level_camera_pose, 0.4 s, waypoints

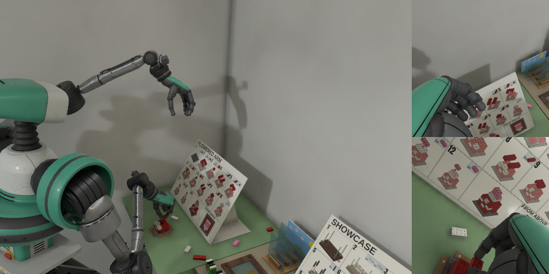R -144 814 1119, 0 100 3, 88 -2 47, 3, tips 15 34 124, 16 60 125, 6 45 63, -10 42 56, -22 42 50. L -79 379 1146, 5 94 -35, -91 -10 -40, 45, tips 15 -17 124, 21 -77 125, 4 -77 125, -13 -77 122, -28 -80 109. Base. Camera 878, 1 38 92, 100 -3 0
R464704530500600503588498547003t500500500i500500500m500500500r500500500l500500500 L480595536505594465409490460045t500500500i500500500m500500500r500500500l500500500 B500500500

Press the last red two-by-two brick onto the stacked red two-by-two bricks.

R465705529500600502588499547000t501508497i501491497 L480595537505594465409490460045
